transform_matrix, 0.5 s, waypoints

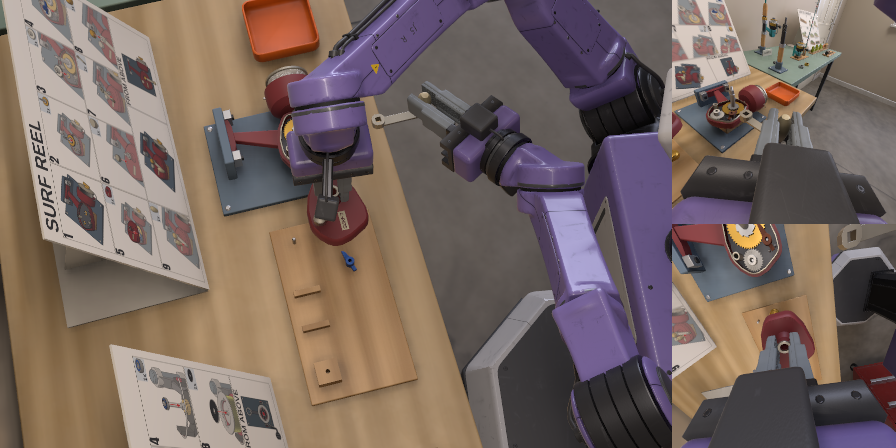R 478 -120 136, 0 -1 -100, -100 -8 0, 16. L 351 -232 146, 63 -75 -17, -77 -64 0, 16. Base. Camera 491 477 1321, -1 -42 -91, -100 8 -3
right matrix: 0.077 -0.997 0.002 0.478 -0.997 -0.077 -0.011 -0.120 0.011 -0.002 -1.000 0.136; gripper: 0.016
left matrix: 0.113 -0.765 0.634 0.351 -0.133 -0.644 -0.754 -0.232 0.985 0.001 -0.174 0.146; gripper: 0.016
base: 0.000 0.000 0.000

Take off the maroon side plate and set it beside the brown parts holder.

right matrix: 0.080 -0.997 0.004 0.448 -0.997 -0.080 -0.002 0.001 0.002 -0.004 -1.000 0.086; gripper: 0.000
left matrix: 0.112 -0.766 0.633 0.351 -0.132 -0.643 -0.754 -0.232 0.985 0.001 -0.174 0.146; gripper: 0.000
